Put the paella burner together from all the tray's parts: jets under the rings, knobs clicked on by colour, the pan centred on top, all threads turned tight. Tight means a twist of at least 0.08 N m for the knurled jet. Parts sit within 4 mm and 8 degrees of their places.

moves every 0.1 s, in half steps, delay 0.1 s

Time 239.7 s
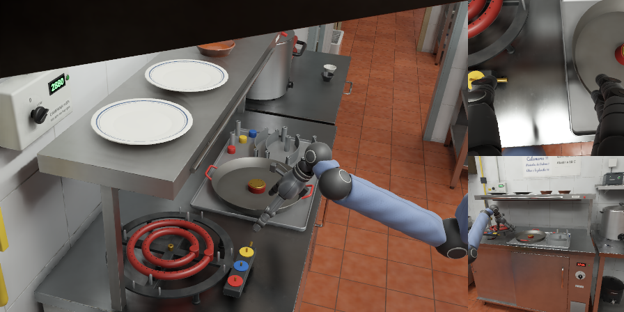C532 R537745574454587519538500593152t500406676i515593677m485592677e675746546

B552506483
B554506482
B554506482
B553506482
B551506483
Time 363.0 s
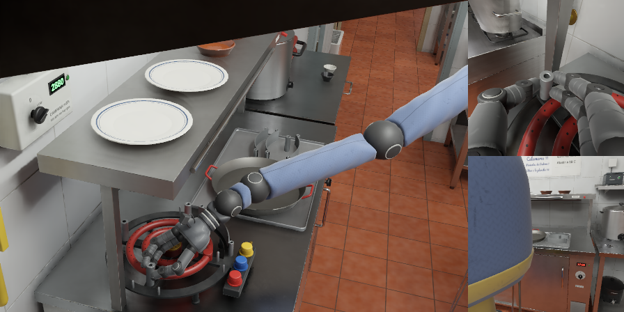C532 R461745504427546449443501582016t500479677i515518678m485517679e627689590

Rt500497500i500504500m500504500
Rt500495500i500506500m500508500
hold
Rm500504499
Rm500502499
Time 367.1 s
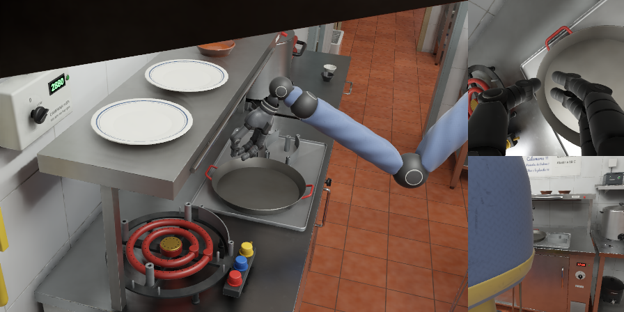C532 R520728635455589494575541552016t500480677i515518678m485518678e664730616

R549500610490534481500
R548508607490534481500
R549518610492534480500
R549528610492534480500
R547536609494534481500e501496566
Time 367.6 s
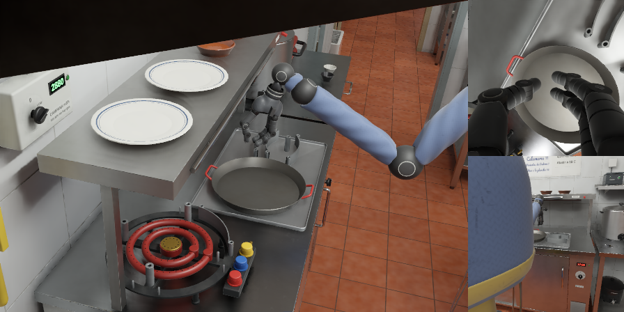C532 R533732665470595497593530523016t500480677i515518678m485518678e664730630

R546538606495534479500
R547544604497534478500e507494586
R544544606497534480500e509490593
R542544601497534478500
R537540597499532478500
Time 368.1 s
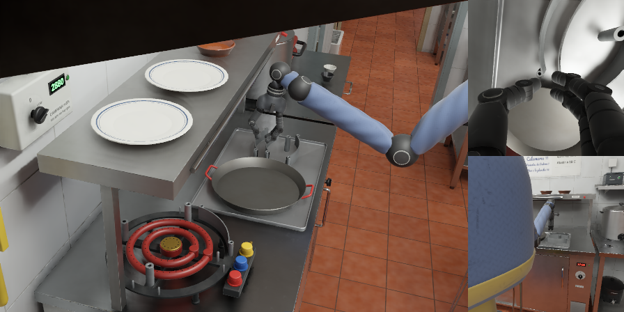C532 R544745694488599499599512491016t500480677i515518678m485518678e666729651

R529538585501528481500e495476577
R521534570502524484500e492474567
R513518541502514490500e491480542
R508504514
hold
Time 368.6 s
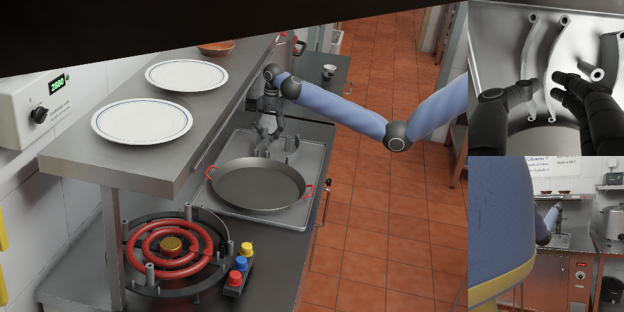C532 R549753709500600499597500475016t500480677i515518678m485518678e666725664

hold
hold
R502496501
R499498502
R498498499
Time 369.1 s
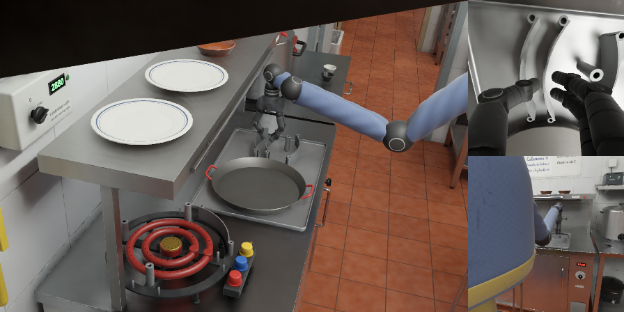C532 R549753709500600500597500475016t500480677i515518678m485518678e666725664

hold
hold
hold
R502518505500502500500
R504536508
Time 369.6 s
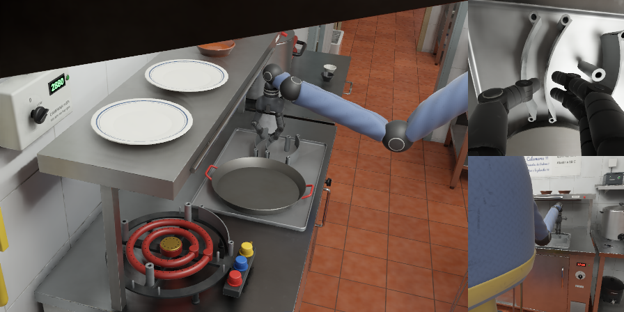C532 R548755709500600500597500474016t500480677i515518678m485518678e666725664

R502528505
hold
hold
hold
hold
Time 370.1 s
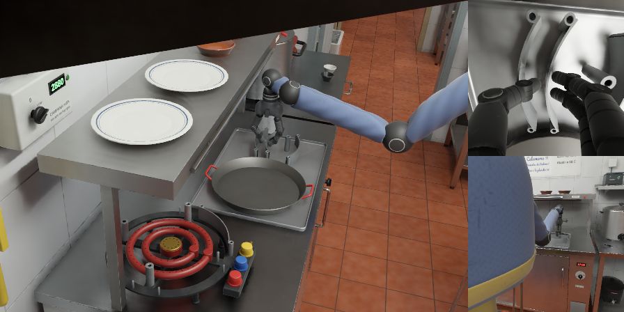C532 R548758709500600500597500474016t500480677i515518678m485518678e666725663

hold
Rt500505500i500494500m500496500
hold
Rt500505500m500496500
Rt500505500i500494499m500496500
Rt500505500i500494499m500496500
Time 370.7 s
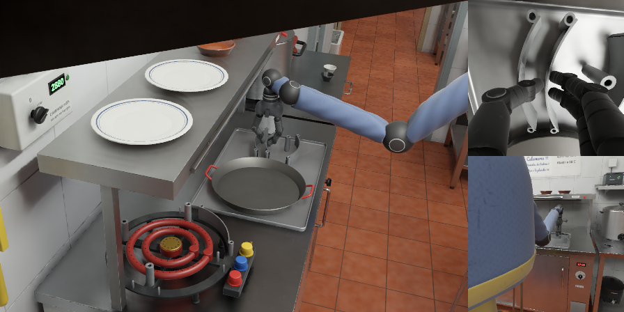C532 R548759709500600500597500474005t500486677i515513678m485514678e666725663

Rt500505500i500494500m500496500
Rt500500499i500501500m500496500
Rt500501499i500498499m500500501
Rt500512495i500491496m500493497
Rt500522489i500483492m500485492
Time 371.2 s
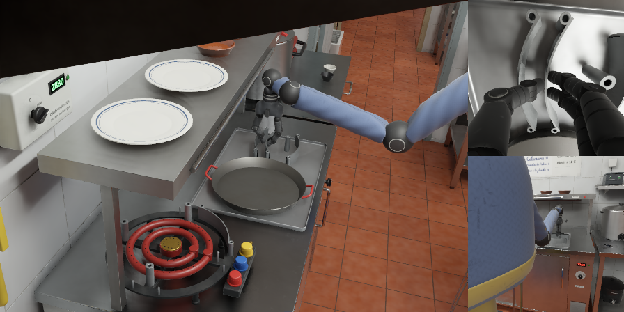C532 R548759709500600500597500474000t500488676i515510678m485511678e666725663

Rt500528484i500478489m500479489
Rt500527485i500478489
R504480495501496504500t500526486
R503452486498486512500
R503432467498478516500t500525486
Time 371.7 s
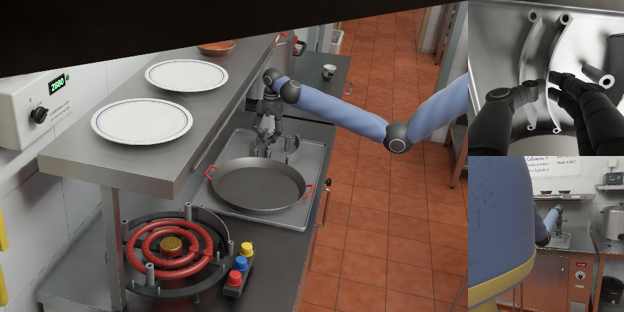C532 R548755708496600499598503478000t500491676i515510678m485511678e667726662

R504432442503472516500
R500446419507468511500
R490460405509466505500
R480468399509464499500
R475474393508462495500e476494466
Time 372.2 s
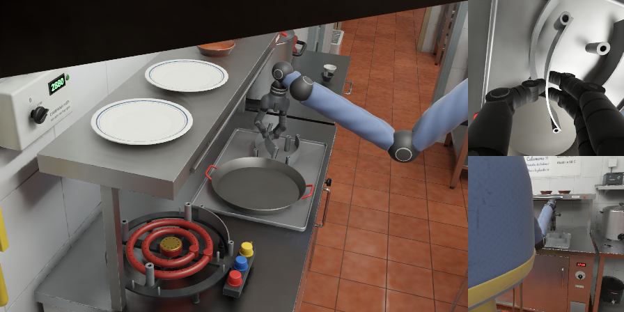C532 R546742687488599503599512508000t500490676i515510678m485511678e669730654

R473480394508462495500
R470486389506462496500
R470496391505464498500
R468508395503464499500
R466522400501466498500
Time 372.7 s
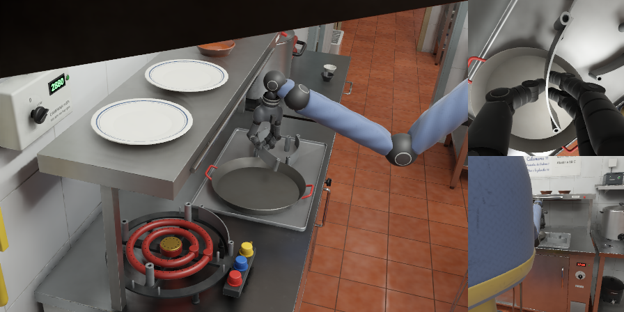C532 R538741659490599506591506542000t500490676i515510678m485511678e664729644

R463530408499468496500
R461536415496468492500
R458540423493470489500
R457540431493474489500
R461534443495476492500m500479489
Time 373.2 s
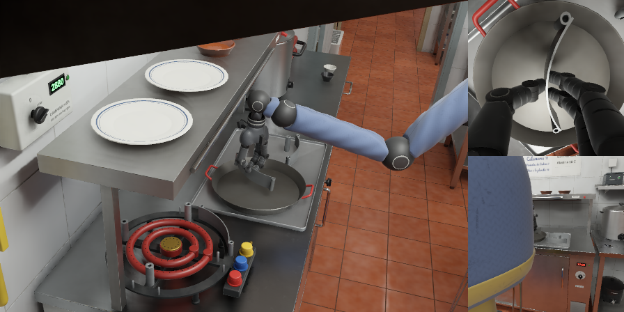C532 R526752637498600502576500565000t500490676i515510678m485511678e655724631

R474522461496482494500
R490506481
hold
hold
hold
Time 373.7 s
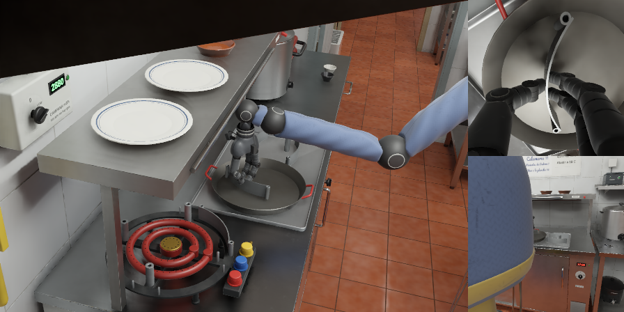C532 R523755632500600500571500571000t500490676i515510678m485511677e651721627

hold
R501506498507506494500
R501514498512510490500
R500514500512508491500
R504510501
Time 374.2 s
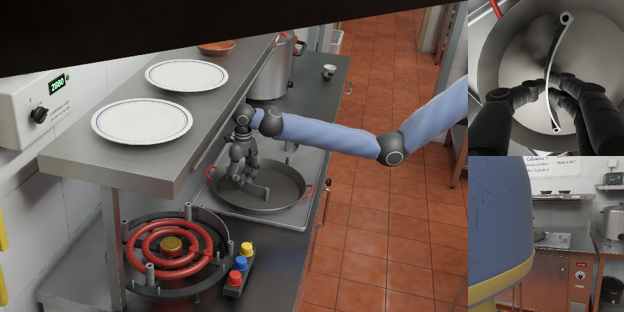C532 R522758631506600507574492567000t500491675i515509678m485511677e648718630

R506510502
hold
hold
R504510501t500513494i500489495m500489495
Rt500499500i500499500m500499500
Rt500498500i500501500m500501500
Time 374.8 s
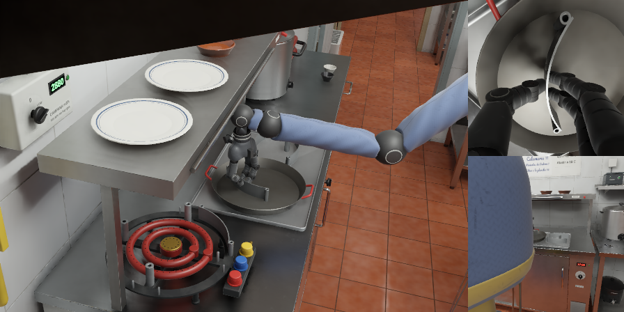C532 R522758631506600507574491567000t500491675i515510678m485511677e648718630

Rt500497500i500502500m500502500
Rt500497500i500503500m500504500
Rt500494500i500507500m500506500
Rt500494500m500506500
Rt500495501m500503500
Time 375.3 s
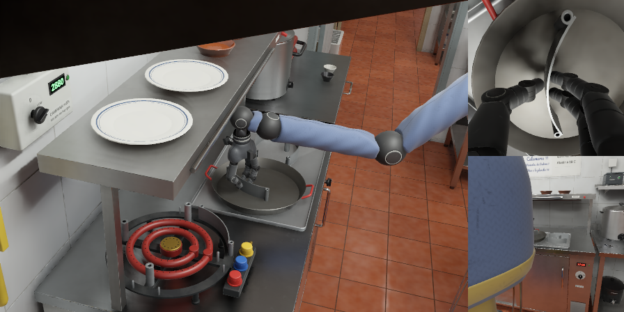C532 R522760632506600507574491567009t500484676i515515678m485516678e648719630

hold
hold
R504496499504498508500t500499500
R507496498506492524500
R511498498517490536500
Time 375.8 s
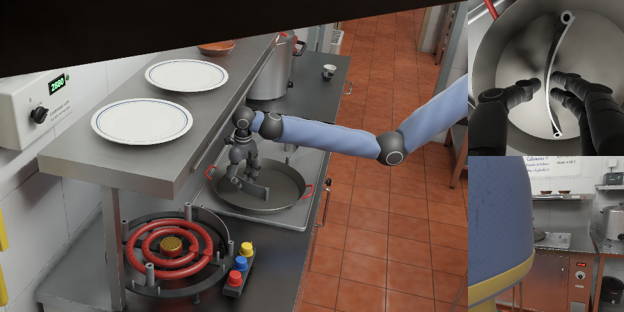C532 R522760632499600509573495568016t500480676i515518678m485519678e652722632

R512498496529492543500
R510500495536496541500
R508504495535498538500
R504506495532500535500
R504506495526500529500
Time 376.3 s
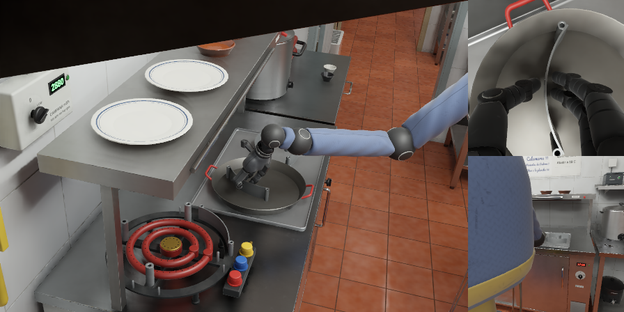C532 R524760630464586536571500570016t500480676i515518678m485519678e665725660

R505502498520500520500
hold
R502494501503500503500
hold
hold
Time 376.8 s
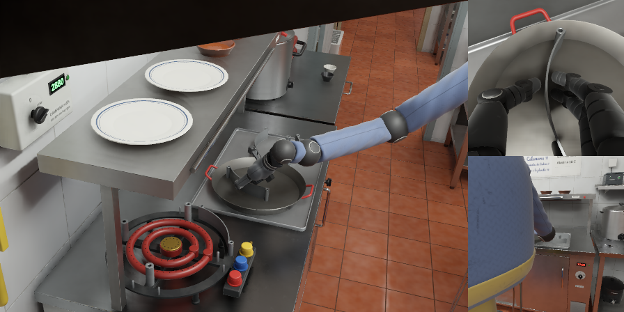C532 R524761630457579544571499570016t500480676i515518678m485519678e662719672

R503494499498498499500
R503492497500496500500
hold
hold
hold
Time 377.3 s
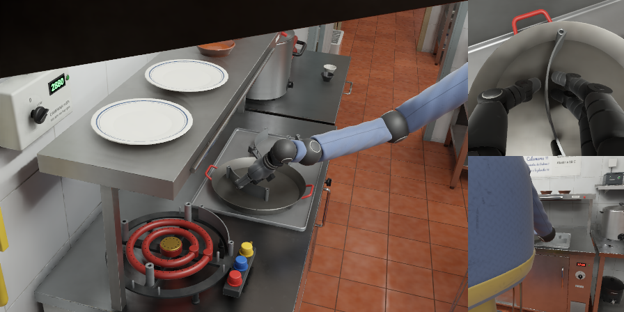C532 R524761630456579543570499572016t500480676i515518678m485519678e663719672

Rt500504500i500496500m500497500
Ri500495500m500496500
Rt500504500
Rt500504500i500495500m500496500
Rt500504500i500495500m500496500
Rt500504500i500495500
Rt500504500i500499500m500496500
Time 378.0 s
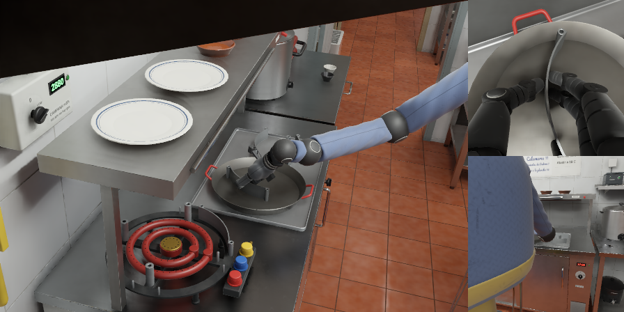C532 R524761630456579543570499572003t500487676i515512678m485513678e663719671

Rt500499500m500496500
Rt500499500m500499500
Rt500510495i500490496m500494497
Rt500522490i500483493m500487494
Rt500528484i500478489m500481490
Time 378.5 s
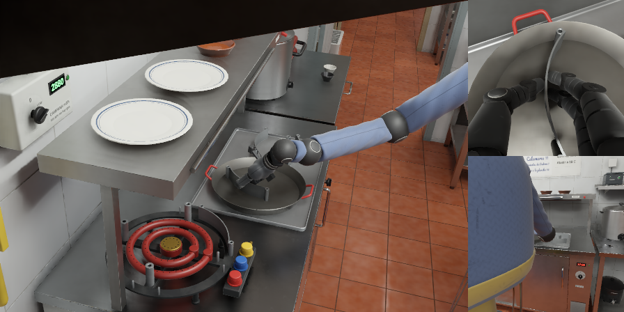C532 R524761630456579543570499572000t500488676i515510678m485510677e663719671

R502492494498498499500t500526485
R498476471499492497500m500481491
R493458442498484495500t500525486
R487440419496478494500i500478489
R485434407496474492500
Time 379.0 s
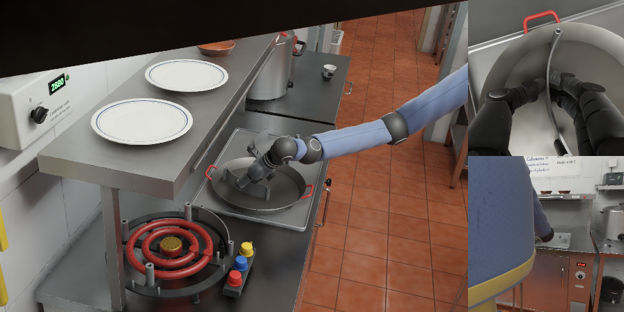C532 R522755622455581538564499577000t500490675i515509678m485510677e661721664

R485432401498472493500
R484430398498470493500
R483432396498470493500
R482430393498468495500
R482436391499468496500
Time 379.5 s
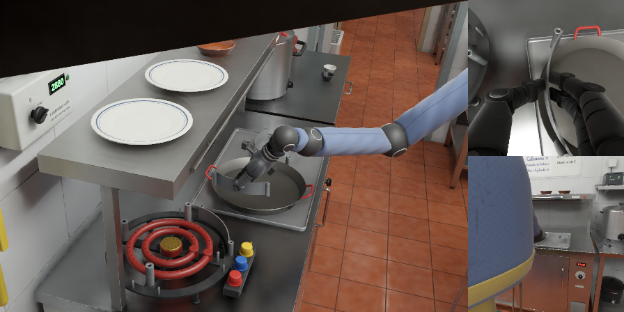C532 R517738595452584525541496591000t500490675i515509678m485510677e654722644

R483442394499468497500
R482450391499468497500
R482462393498470499500
R480474392498470499500
R479486394497470501500
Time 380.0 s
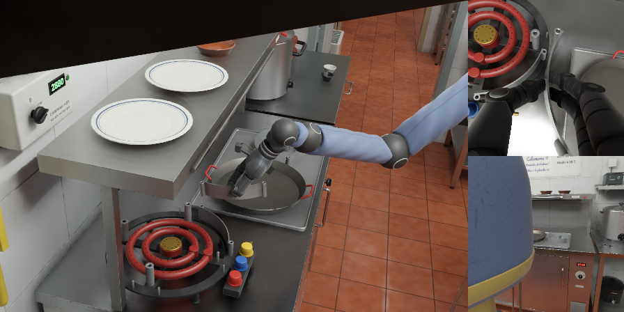C532 R512726566450586510514496599000t500490675i515509678m485510677e649719621

R477496394497468501500
R476502396497470503500
R476504397497470503500
R475508399498470506500e483474441
R473512399497470508500e479470448
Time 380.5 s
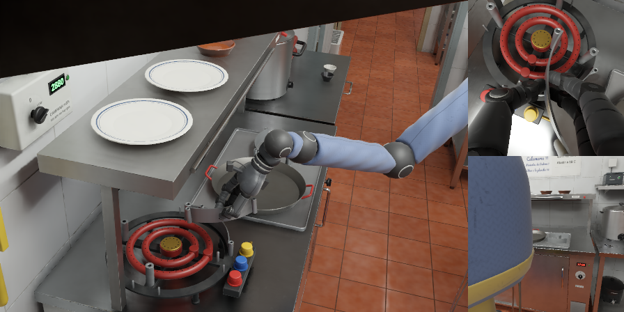C532 R505727538448585495486497599000t500490675i515509678m485510677e646714602

R473514399497472508500
R472516402495472507500t500524487m500480490
R470516406495472509500
R471520415494474511500
R472526426495478509500
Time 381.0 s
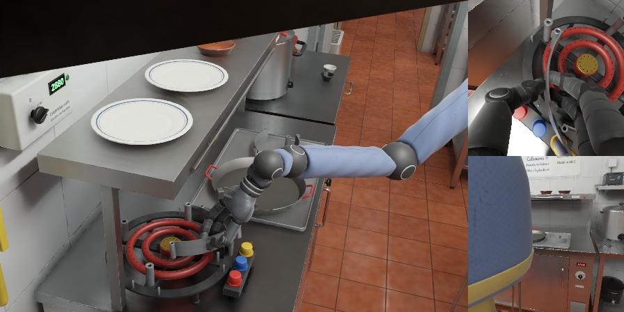C532 R496732511447582480461498592000t500490675i515509678m485510677e641706590

R475536446495482509500
R480540467495486507500e479476492
R489528490
R497506501
hold
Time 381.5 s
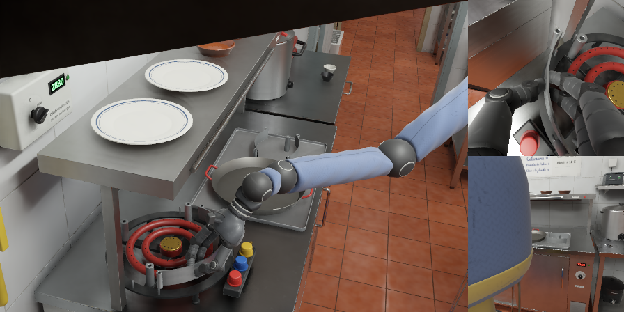C532 R490740500446579471450498587000t500490675i515509678m485510677e638702587

hold
hold
hold
R503502499505508504500
R503506499512516509500
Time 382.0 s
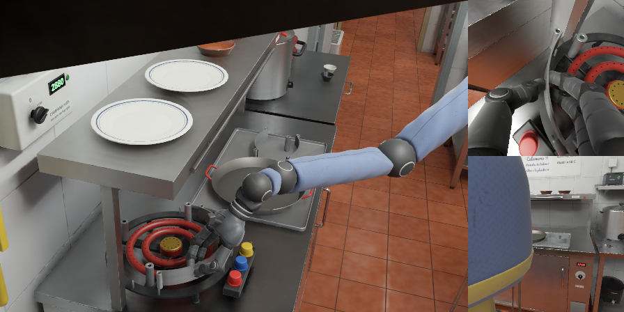C532 R490741500445578471451498587000t500490675i515509678m485510677e638702587

R503512497510512508500
R503512499
R504520501
R504526501
R504526501
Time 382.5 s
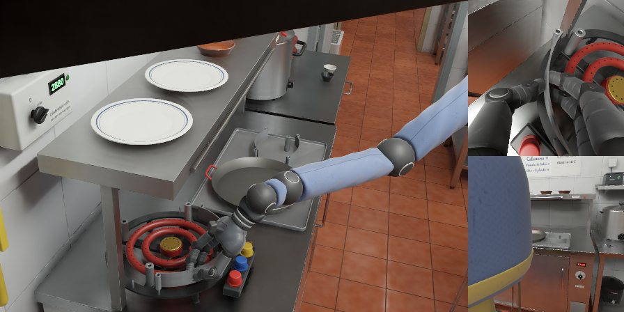C532 R490746500441578479457492590000t500490675i515509678m485510677e638703588

R504518499
hold
R504498499
hold
hold
Rt500512494i500488495m500489495
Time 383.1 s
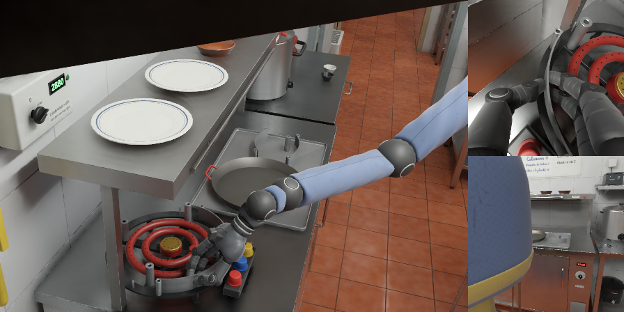C532 R490749500441577479457492590000t500489676i515510678m485510677e639703588

Rt500499500i500499500m500499500
Rt500499500i500501500m500501500
Rt500498500i500503500m500503500
Rt500497500i500504500m500504500
R502496501500502500500t500494500i500507500m500506500
Rt500493500
R503494499t500495501
hold
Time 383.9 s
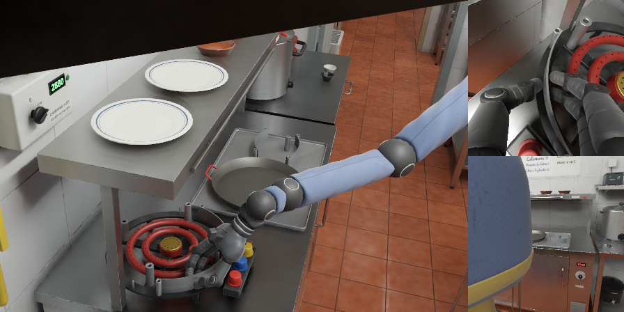C532 R490750500440578479458492590013t500482676i515517678m485517677e638703588

Rm500501501
R506476500
R510440502496498501500
R514420520491498501500e505510517
R521428552491498501500
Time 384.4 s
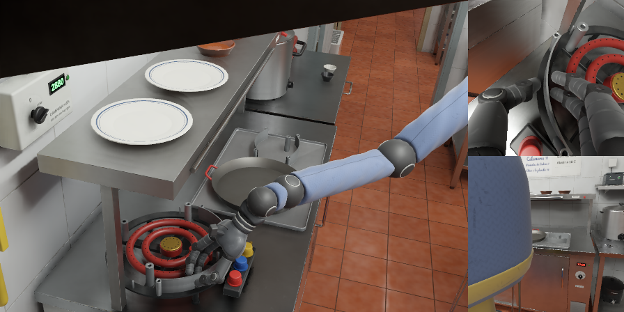C532 R491742501440577477457494590016t500480677i515518678m485518678e640705590

R523448587492498504500
R525466613492498504500
R524478626494498504500
R525486630494498504500e542546554
R522490625494498504500e538540548
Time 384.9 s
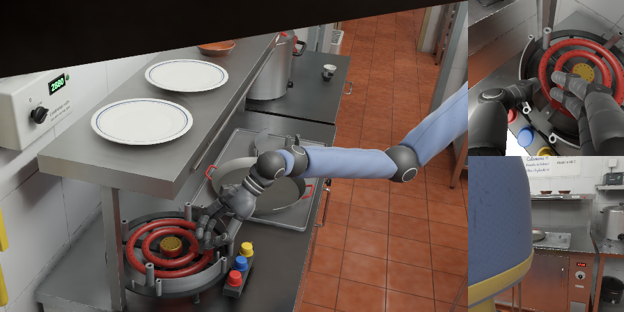C532 R497732527439573471456498590016t500480677i515518678m485518678e651720604

R519492618496498505500e535532538
R514494584e523520523
R508496541499500502500e507506511
Re496498505
hold
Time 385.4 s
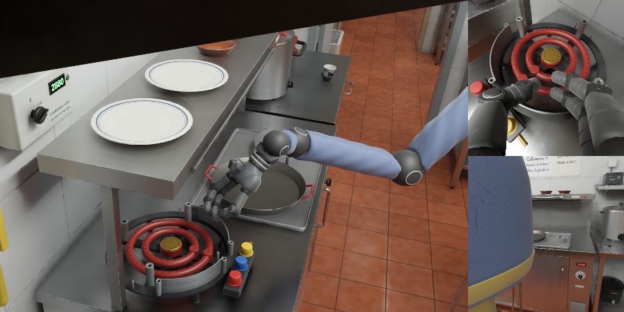C532 R500731548437570468455500589016t500480677i515518678m485518678e658725610

hold
hold
hold
R504496499
R505496498
hold
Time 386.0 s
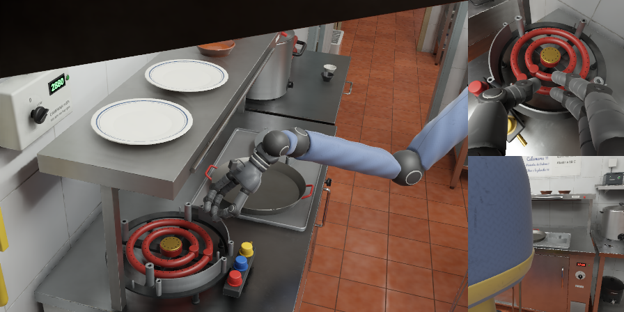C532 R500731548437571468455500589016t500480677i515518678m485518678e658725610

hold
hold
B500500499
B500500492
B501501478
B503502462
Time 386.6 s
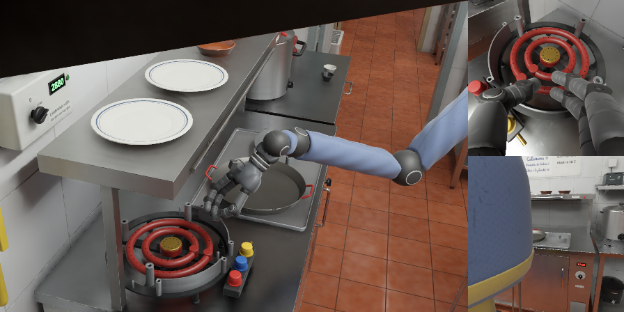C532 R500731553436571469456500590016t500480677i515518678m485518678e658725614

B504502448
B505502438
B505502431
B505503428
B505503429
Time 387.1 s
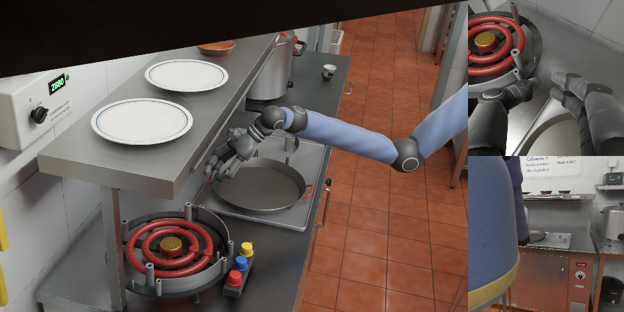C532 R498731612431571484477500597016t500480677i515518678m485518678e667725639

B505502434
B504502443
B503502455
B502501470
B501500486
